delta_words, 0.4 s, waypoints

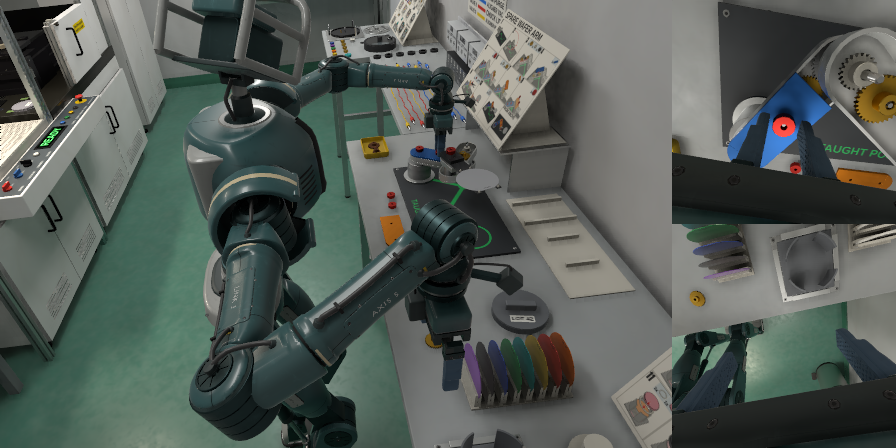R 97 574 459, 0 100 0, 10 0 -99, 110. L 245 727 1305, 0 100 -1, 0 -1 -100, 32. Base. Camera 837, -5 60 80, 100 9 0

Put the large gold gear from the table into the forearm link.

R right 0 L left 27 up 42 near 50 cw 4 B500500500
